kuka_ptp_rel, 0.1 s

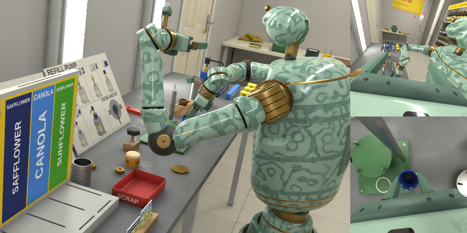R joints 93 36 -88 127 -157 103 43, 482 -85 71, 41 13 -90, 30 -95 0, 43. L joints 67 30 2 113 -89 103 -51, 424 155 418, -10 -99 -7, -99 11 -3, 110. Torso joints 210. Base. Camera -173 1468 639, 40 -86 -32, -88 -46 15

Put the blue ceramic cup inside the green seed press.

R: PTP_REL {A1 2.19, A2 -3.10, A3 -2.19, A4 0.44, A5 0.97, A6 -0.58, A7 3.00}
R: GRIP(33.6)
